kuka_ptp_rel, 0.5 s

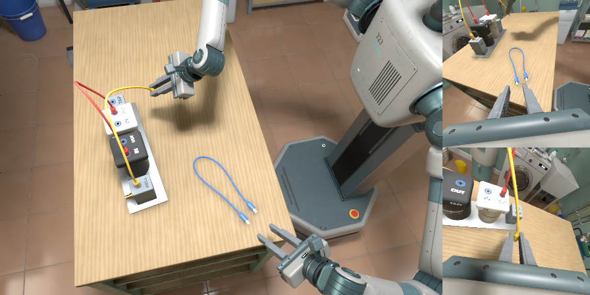R joints 105 24 -117 101 -124 80 -101, 760 -188 977, 62 -33 -71, -6 -93 37, 14. L joints 9 50 7 116 -88 83 -39, 525 325 915, 32 -69 -65, -91 -42 0, 34. Torso joints 676. Base. Camera 734 497 1802, -14 -46 -88, -97 23 4

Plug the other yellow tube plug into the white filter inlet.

R: PTP_REL {A1 -0.45, A2 -8.04, A3 4.98, A4 -11.97, A5 -2.98, A6 1.17, A7 10.97}
R: GRIP(0.1)
L: PTP_REL {A1 0.06, A2 -0.01, A3 -0.07, A4 0.02, A5 -0.04, A6 0.00, A7 0.06}
